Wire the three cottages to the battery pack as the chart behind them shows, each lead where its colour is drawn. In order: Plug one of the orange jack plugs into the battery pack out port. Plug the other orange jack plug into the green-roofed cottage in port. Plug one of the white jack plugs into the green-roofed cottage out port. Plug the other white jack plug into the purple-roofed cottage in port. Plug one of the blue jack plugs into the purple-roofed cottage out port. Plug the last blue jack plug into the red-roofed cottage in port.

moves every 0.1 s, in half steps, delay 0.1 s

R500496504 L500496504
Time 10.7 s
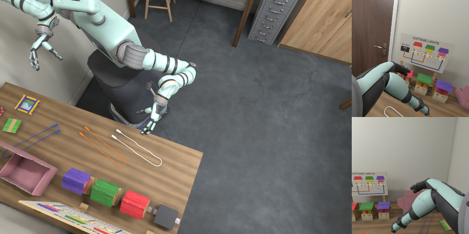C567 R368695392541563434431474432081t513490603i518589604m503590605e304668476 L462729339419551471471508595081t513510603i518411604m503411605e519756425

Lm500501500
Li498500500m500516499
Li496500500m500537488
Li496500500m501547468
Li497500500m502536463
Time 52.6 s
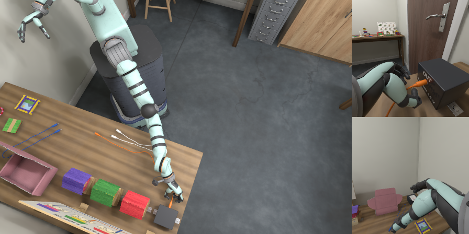C567 R346695425517563424413474459081t513490603i518589604m503590605e313668526 L497794262476572434406500534017t514481590i514440591m505464563e467766371

L480460566500516502500
L458476567500526502500
L438492561500534502500e522530567
L429502556500538504500
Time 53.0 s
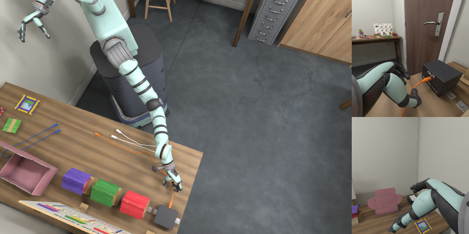C567 R346695425517563424413474459081t513490603i518589604m503590605e313668526 L493786276469571437410499544017t514481590i514441591m505464563e472774385

L425506553500540504500
L425506553500540504500
L425506553500538504500
L425506553499538506500
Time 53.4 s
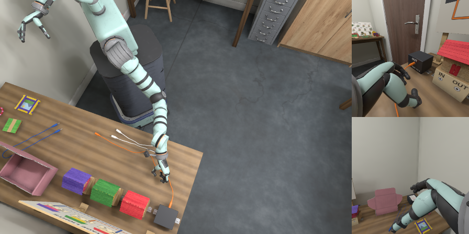C567 R346695425517563424413474459081t513490603i518589604m503590605e313668526 L476787288452571448426499567017t514481590i514441591m505464563e476779398

L423506553499540506500
L423506551500540504500
L425506551500538504500
L425506553500538504500
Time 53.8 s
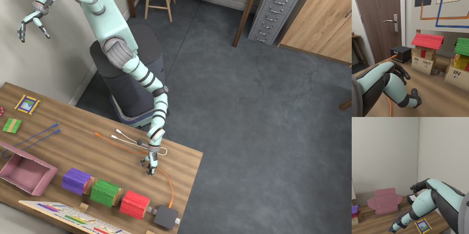C567 R346695425517563424413474459081t513490603i518589604m503590605e313668526 L459789300438569464448498585017t514481590i514441591m505464563e478780407

L423504553500540504500
L423504553500540504500e504500519
L423506551500538504500
L423506551500538504500
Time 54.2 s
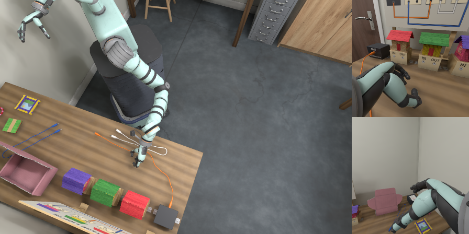C567 R346695425517563424413474459081t513490603i518589604m503590605e313668525 L442791312429568482474498597017t514481590i514441591m505464563e480780413

L423504553500540504500
L423504553500540504500e496502500
L423506551500538504500
L421504551500538504500
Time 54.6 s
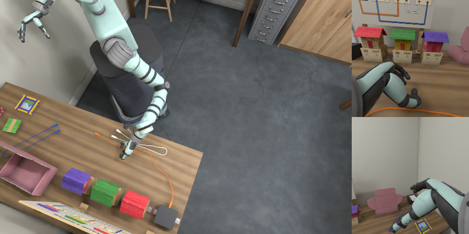C567 R346695425517563424413474459081t513490603i518589604m503590605e313668525 L425793324426567503503498600017t514481590i514441591m505464563e480780415

L421504551500538504500
L425504549500536504500e486508482
L430504546500534502500e484510482
L445504538500528502500e486506482
